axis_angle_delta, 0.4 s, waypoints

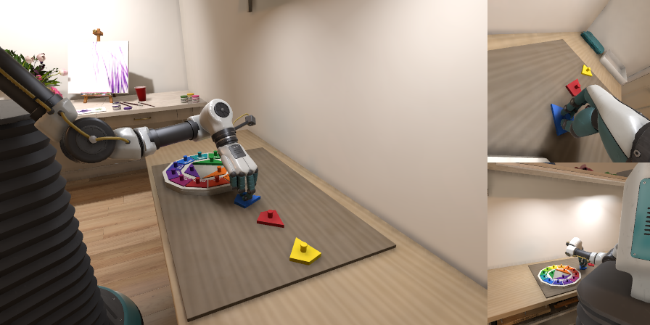R 449 -498 33, 0 0 -100, -24 -97 0, 5, tips 15 35 125, 24 54 127, 6 56 125, -10 41 66, -21 39 60. Base. Camera -52 -928 407, 70 60 -39, 64 -76 -3

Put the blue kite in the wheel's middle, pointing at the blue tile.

position: 0.6 2.7 4.0; rotation: -0.04 -0.03 1.00 14.2; gripper: 0.0; thumb: 0.0 0.4 -0.2; index: -0.1 -0.1 -0.1; middle: 0.0 0.0 0.0; ring: 0.0 0.0 -0.2; little: 0.0 0.0 -0.2
base: 0.0 -0.1 0.0
